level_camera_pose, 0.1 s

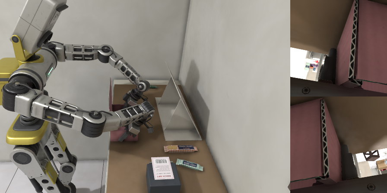R -76 779 859, -56 83 -5, 9 0 -100, 10. L -99 775 1083, -59 80 -6, 9 -1 -100, 9. Base. Camera 808, 3 52 85, 100 -6 0
R481695465444583495509500400010 L475694521441580494509499400009 B500500500

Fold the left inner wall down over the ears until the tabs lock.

R480698465439579494509500400025 L475697521439579494509500400024
